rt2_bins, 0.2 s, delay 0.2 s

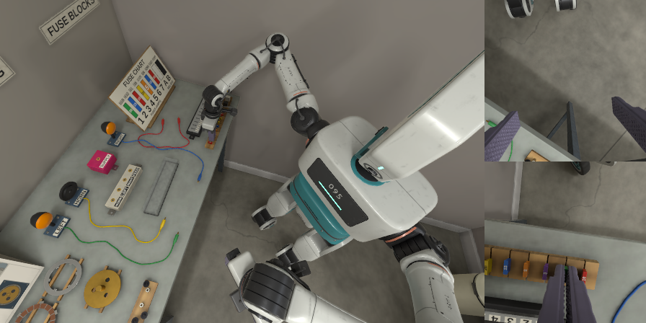R 274 -506 32, 0 0 -100, 70 71 0, 4. L 486 77 264, 0 0 -100, 0 100 0, 128. Base. Camera 557 29 881, -35 -37 -86, -85 51 13

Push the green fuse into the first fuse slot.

0 132 124 136 128 128 128 255 128 128 128 128 128 128 0 128 128 128
